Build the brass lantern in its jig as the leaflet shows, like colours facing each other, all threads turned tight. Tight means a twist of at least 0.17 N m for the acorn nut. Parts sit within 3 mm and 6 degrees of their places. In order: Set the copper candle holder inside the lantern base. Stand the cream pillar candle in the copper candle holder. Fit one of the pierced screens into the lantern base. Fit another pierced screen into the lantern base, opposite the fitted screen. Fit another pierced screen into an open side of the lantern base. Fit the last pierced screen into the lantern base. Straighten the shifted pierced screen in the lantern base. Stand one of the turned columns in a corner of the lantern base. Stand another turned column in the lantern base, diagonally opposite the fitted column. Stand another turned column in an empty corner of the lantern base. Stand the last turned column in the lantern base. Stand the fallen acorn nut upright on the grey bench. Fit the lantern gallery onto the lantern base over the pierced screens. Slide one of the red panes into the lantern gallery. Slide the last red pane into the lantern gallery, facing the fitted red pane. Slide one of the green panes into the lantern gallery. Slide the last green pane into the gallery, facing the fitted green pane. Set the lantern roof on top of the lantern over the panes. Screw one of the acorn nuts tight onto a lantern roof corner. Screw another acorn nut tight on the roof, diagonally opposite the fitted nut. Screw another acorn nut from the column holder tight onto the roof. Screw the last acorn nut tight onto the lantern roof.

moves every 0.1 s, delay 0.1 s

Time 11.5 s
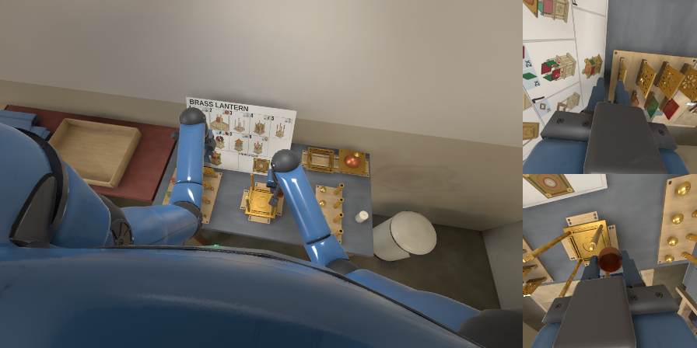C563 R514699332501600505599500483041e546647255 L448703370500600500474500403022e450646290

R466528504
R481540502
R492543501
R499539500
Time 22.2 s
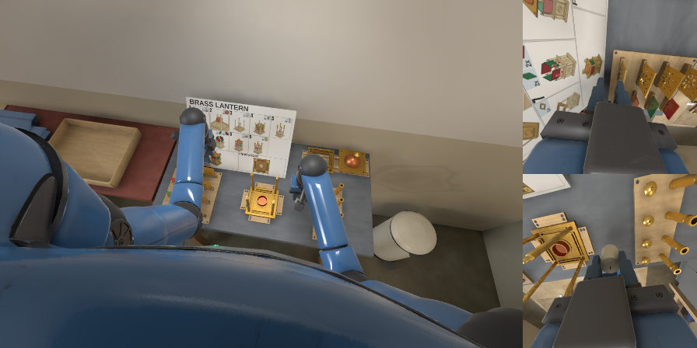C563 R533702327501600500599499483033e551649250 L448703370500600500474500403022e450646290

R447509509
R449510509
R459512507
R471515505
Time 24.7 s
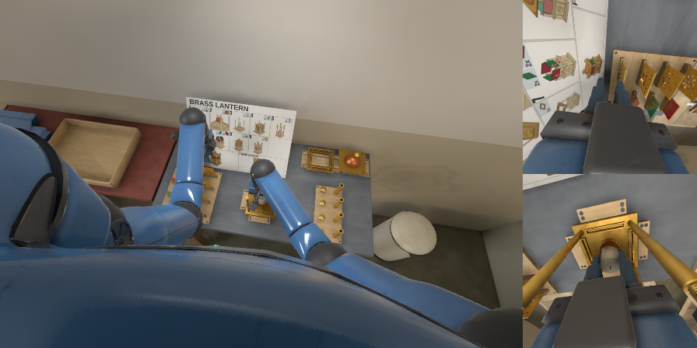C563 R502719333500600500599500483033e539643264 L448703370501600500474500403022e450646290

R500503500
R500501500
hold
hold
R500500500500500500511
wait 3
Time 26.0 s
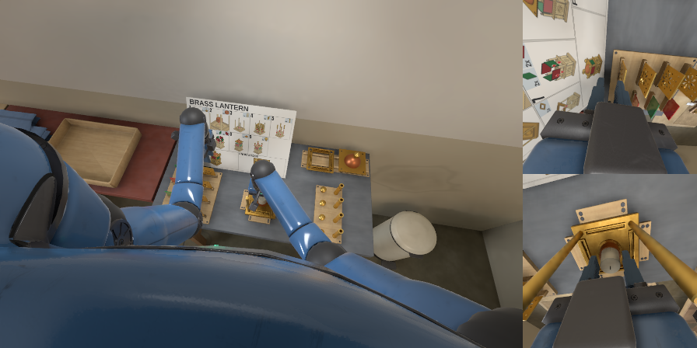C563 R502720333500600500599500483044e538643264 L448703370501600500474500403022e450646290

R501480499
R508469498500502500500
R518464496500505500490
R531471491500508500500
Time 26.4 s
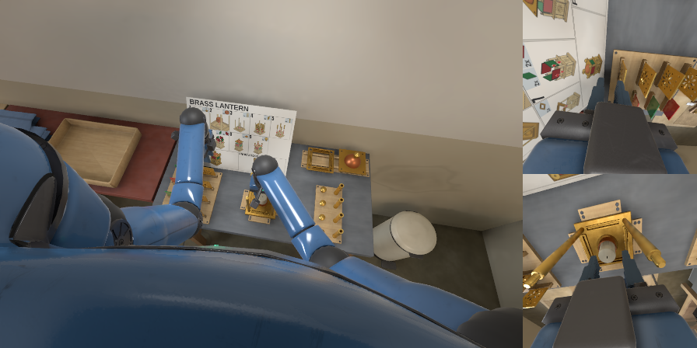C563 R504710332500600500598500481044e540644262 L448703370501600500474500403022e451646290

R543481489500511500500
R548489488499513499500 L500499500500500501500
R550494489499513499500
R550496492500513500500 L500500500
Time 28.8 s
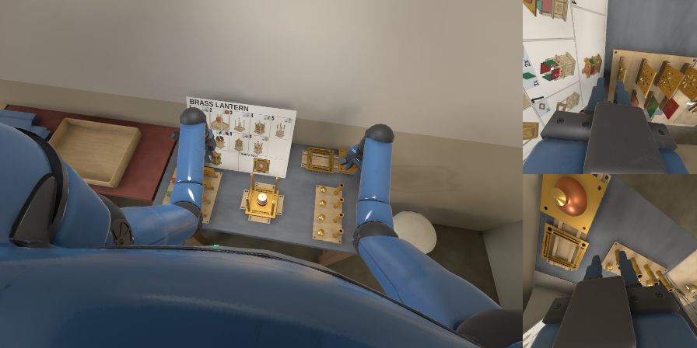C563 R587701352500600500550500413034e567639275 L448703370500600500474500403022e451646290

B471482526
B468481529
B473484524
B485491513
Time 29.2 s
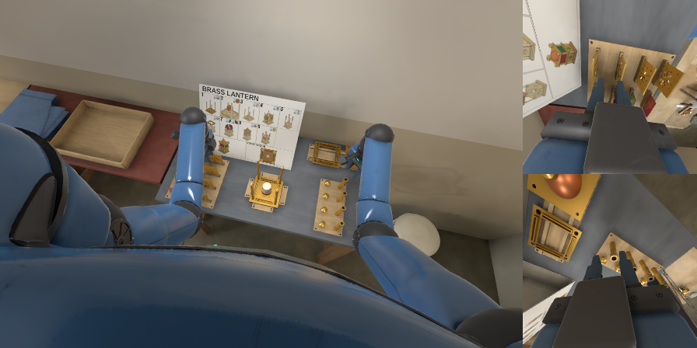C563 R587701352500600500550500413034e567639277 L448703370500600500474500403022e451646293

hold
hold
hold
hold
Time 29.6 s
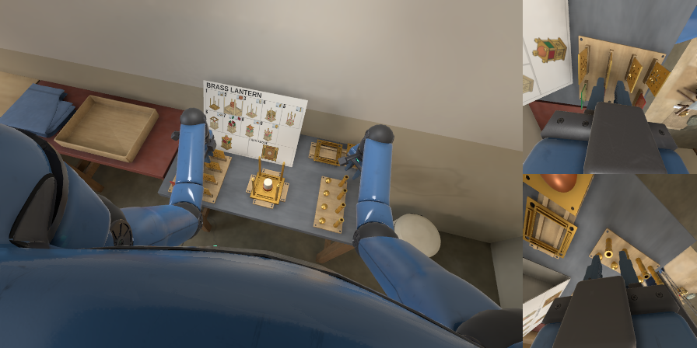C563 R587702352500600500550500413034e567639274 L448703370500600500474500403022e450646289

hold
hold
hold
hold
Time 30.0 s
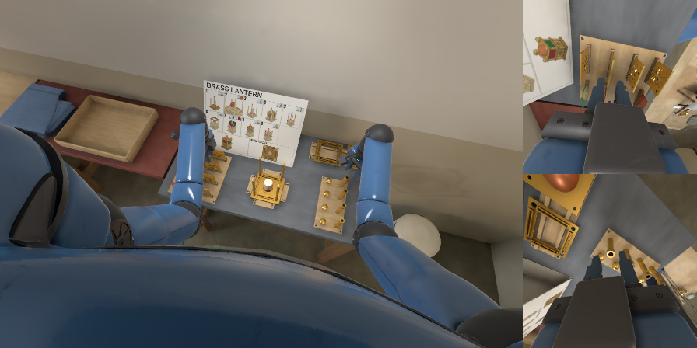C563 R587701353500600500550500413034e567639276 L448702371500600500474500403022e450646292

hold
B500500500
hold
hold
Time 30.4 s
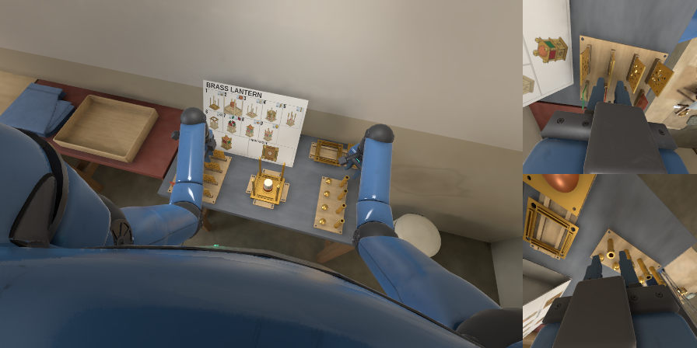C564 R587702351500600500550500413034e567639274 L448703369500600500474500403022e450646289

hold
hold
hold
hold
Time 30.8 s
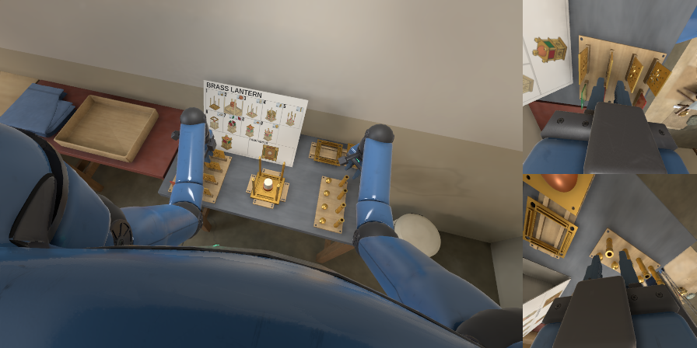C563 R587701352500600500550500413034e567639276 L448703370500600500474500403022e450646291

hold
hold
R500498499 L500498499
R500495499e500495500 L500495499e500495500
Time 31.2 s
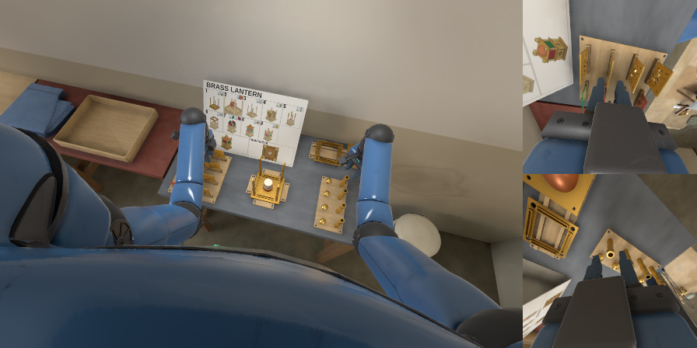C563 R587701352500600500550500413034e567639275 L448703370500600500474500403022e450646290

R500493499e500493500 L500493500e500493500
R500496500e500495500 L500496500e500495500
hold
hold
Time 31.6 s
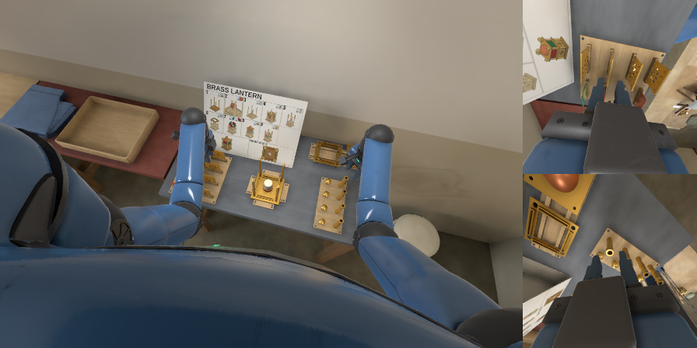C563 R587702352500600500550500413034e567639275 L448703370500600500474500403022e450646290

hold
hold
L502498507
L504499517
L507504529
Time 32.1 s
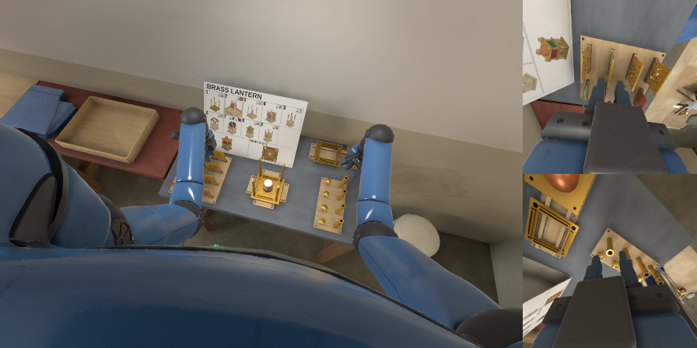C563 R587701352500600500550500413034e567639275 L448703371500600500474500403022e450645291

L508510536
L506513529
L504512516
L502507505
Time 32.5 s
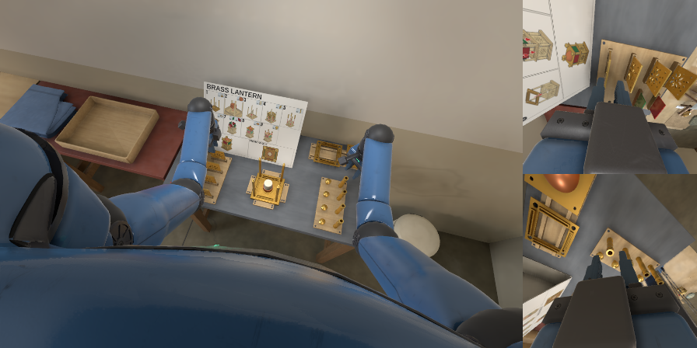C563 R587701352500600500550500413034e567639275 L451707384500600499474499403022e451639305

L500501500
hold
hold
hold
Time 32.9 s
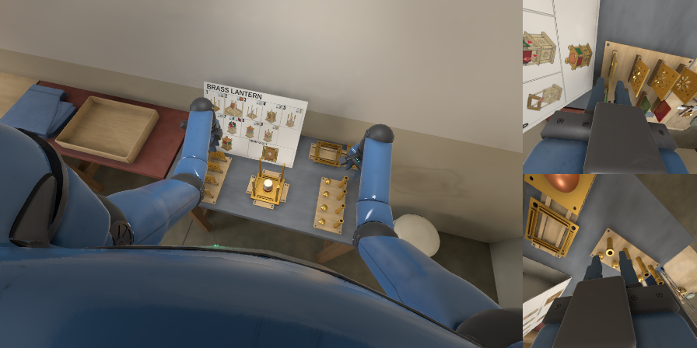C563 R587701352500600500550500413034e567639275 L452708386500600500474500403022e451638307

hold
hold
hold
hold
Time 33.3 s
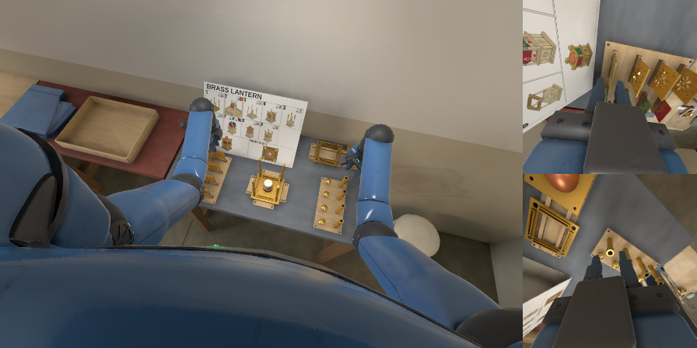C563 R587702352500600500550500413034e567639275 L451709385500600500474500403022e451638306

hold
L500506498
L500512497
L500513497
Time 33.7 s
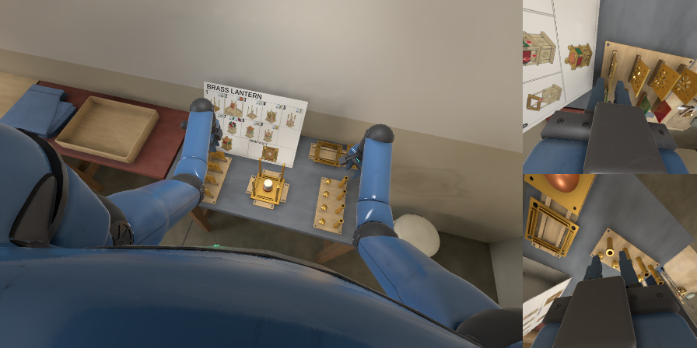C563 R587701352500600500550500413034e567639275 L451710385500600500474500403022e451638306

L500512499
L500507499
hold
hold
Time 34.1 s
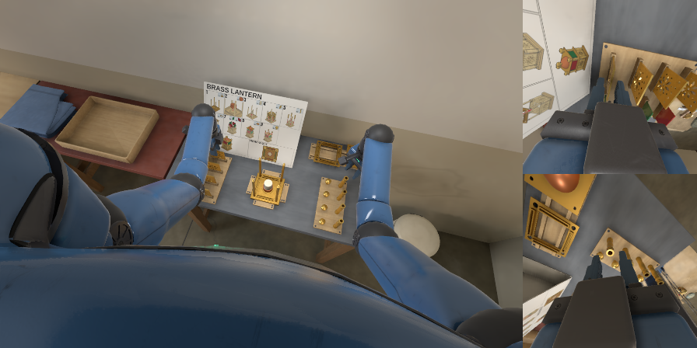C563 R587701352500600500550500413034e567639275 L451715385500600500474500403022e451638307

L500500500500500499478
hold
L500499500500500500500
hold
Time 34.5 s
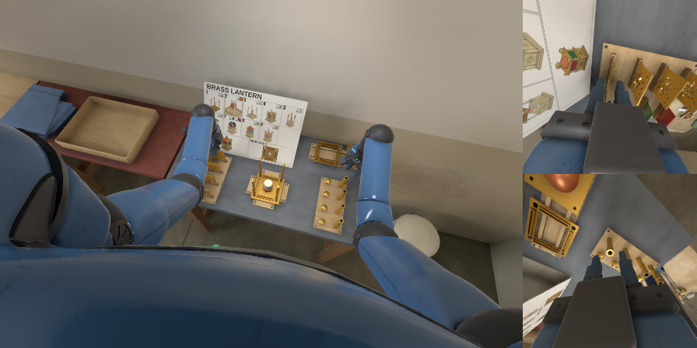C563 R587701352500600500550500413034e567639275 L451714385500600500474500403022e451638307

hold
hold
hold
hold
hold
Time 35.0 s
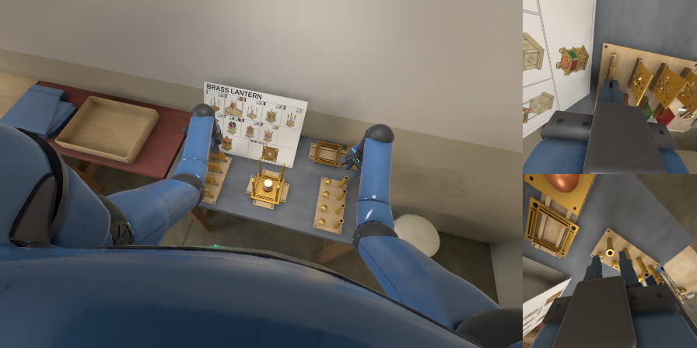C563 R587701352500600500550500413034e567639275 L451714385500600500474500403003e451638307

hold
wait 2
L500489500
L503478499
L516470497
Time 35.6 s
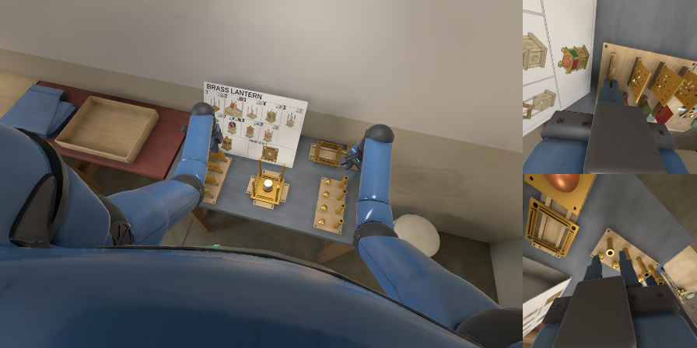C563 R587701352500600500550500413034e567639275 L452711384500600500474500403003e451638306

L530468494
L542479491
L551492490
L554500490
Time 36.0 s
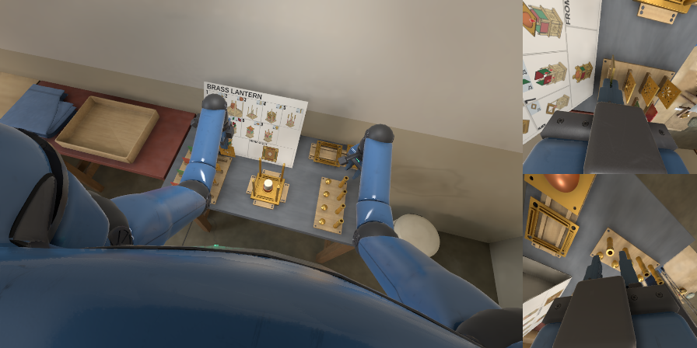C563 R587701352500600500550500413034e567639275 L467701382500600500474500403003e456640303

L554502490
L553503489
L552503489
L551502487
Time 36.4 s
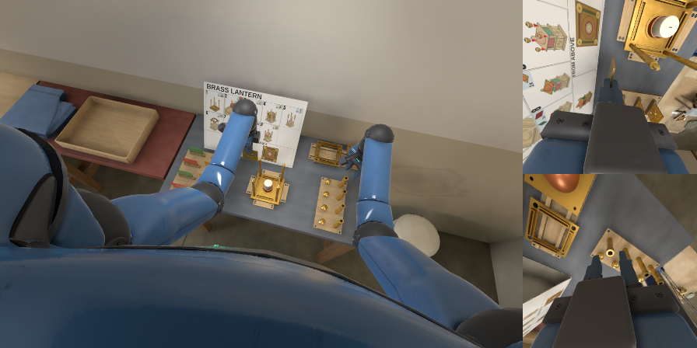C563 R587701352500600500550500413034e567639275 L491702377500600500474500403003e464640301

L548501485
L537501481
L523502477
L508506475
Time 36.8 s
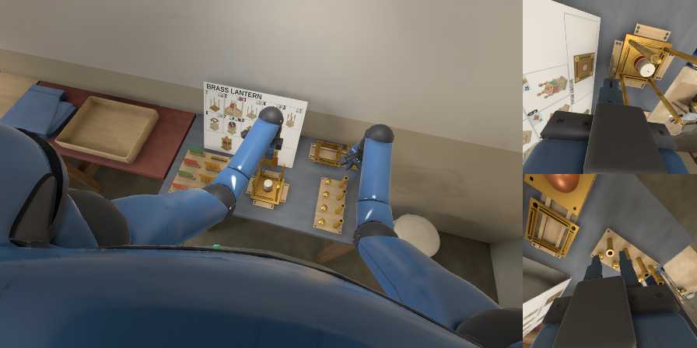C563 R587702352500600500550500413034e566639275 L509703369500600500474500403003e471639299

L498509477
L495513484
L497515493
L499510498
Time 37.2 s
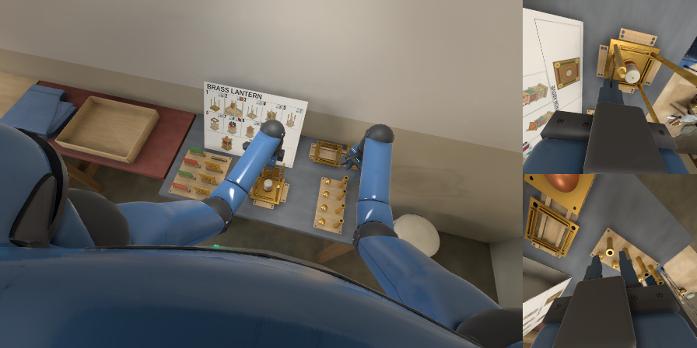C563 R587701352500600500550500413034e567639275 L510708361500600500474500403003e470643292

hold
hold
hold
hold
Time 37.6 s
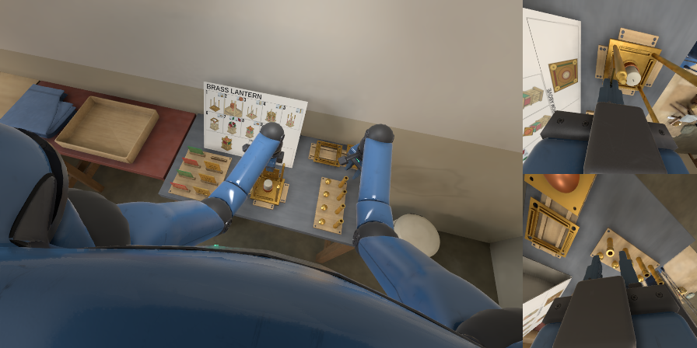C563 R587702352500600500550500413034e567639275 L509710361500600500474500403003e469643292

hold
hold
hold
hold
hold
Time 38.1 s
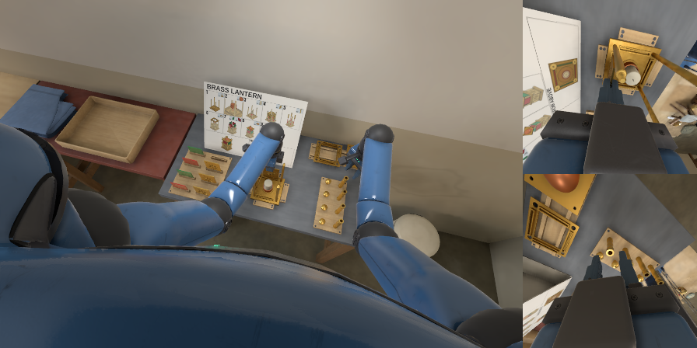C563 R587701352500600500550500413034e567639275 L509710361500600500474500403003e470643292

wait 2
L500500499
L500501498
L500503498
L500503499
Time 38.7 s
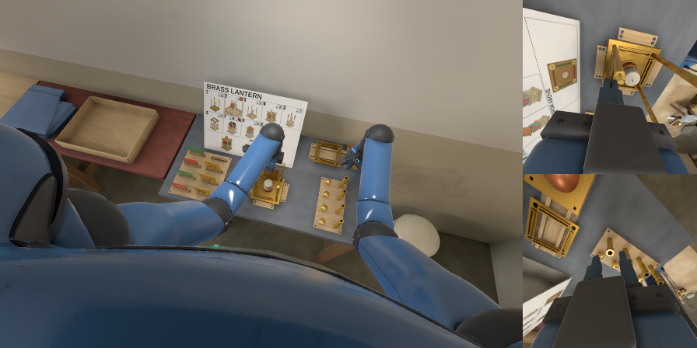C563 R587701352500600500550500413034e567639275 L509710360500600500474500403003e469643292

L500503500
L500504500
L500504500
L500504499
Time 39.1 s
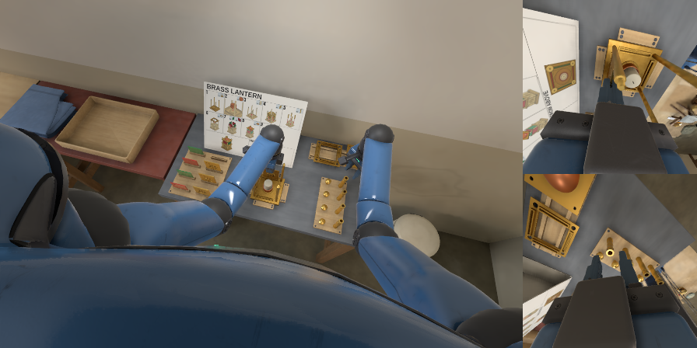C563 R587701352500600500550500413034e567639275 L509712360500600500474500403003e469643292

hold
hold
L499500500500500500510
hold
hold
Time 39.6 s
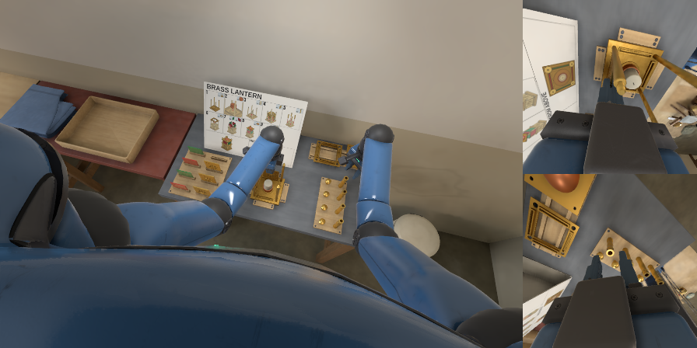C563 R587701352500600500550500413034e567639275 L509713360500600500474500403003e469643292

hold
hold
hold
hold
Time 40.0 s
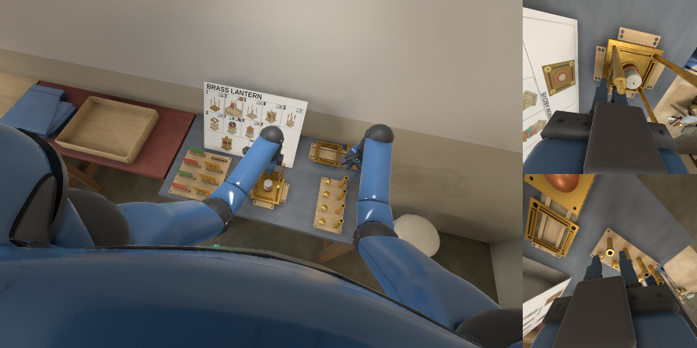C563 R587701352500600500550500413034e567639275 L509713360500600500474500403013e469643292

hold
hold
hold
hold
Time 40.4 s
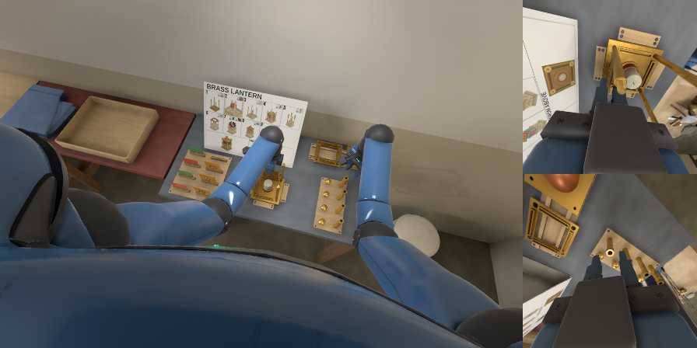C563 R587701352500600500550500413034e567639275 L509713360500600500474500403013e469643292

hold
hold
L500490500
L500477500
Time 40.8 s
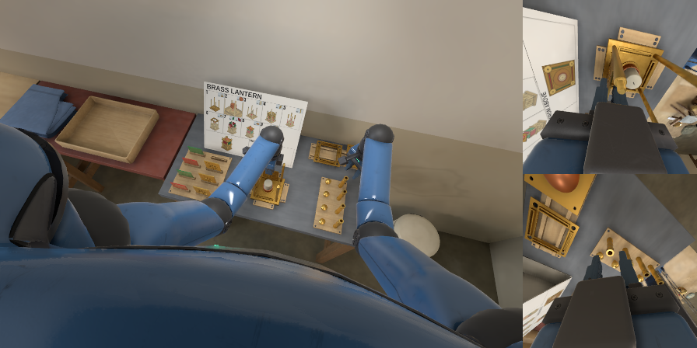C563 R587701352500600500550500413034e567639275 L509713360500600500474500403013e469643292

L500463499
L499453499
L496449498
L489451497500500501510
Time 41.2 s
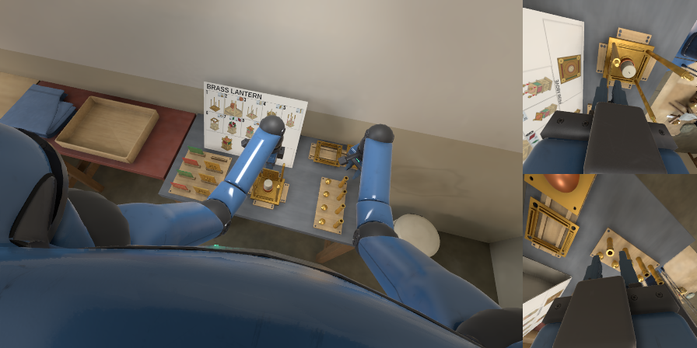C563 R587701352500600500550500413034e567639275 L509698360501600500474500403013e469644291

L474466493
L460484489499500500500
L452502487
L451514486
